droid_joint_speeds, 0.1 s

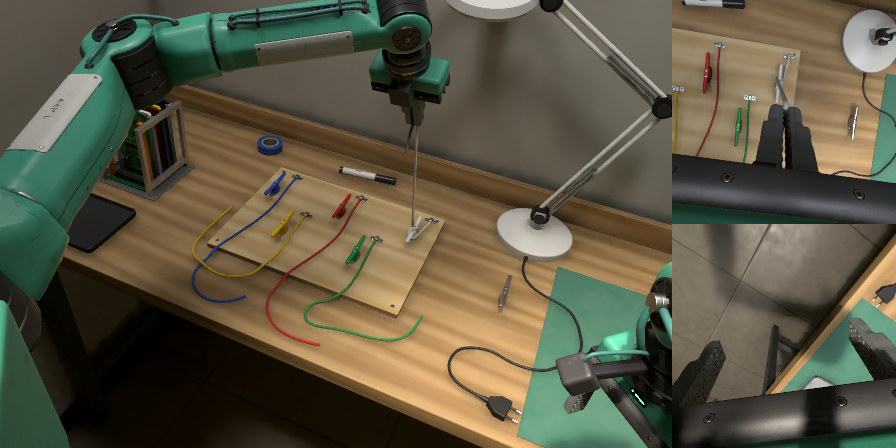R joints 100 15 -89 80 -81 95 -113, 633 -8 1069, 0 0 -100, 3 100 0, 110. L joints 109 63 -98 80 77 -84 -120, 691 564 1114, 35 25 -90, 68 -73 7, 4. Torso joints 614. Camera 256 -170 1581, 30 71 -64, 94 -34 6

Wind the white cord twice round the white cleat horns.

[0.00, 0.00, 0.00, 0.00, 0.00, 0.00, 0.00, 0.00, -0.12, -0.61, -0.06, -0.60, 0.19, 0.02, 0.66, 1.00, 0.002]
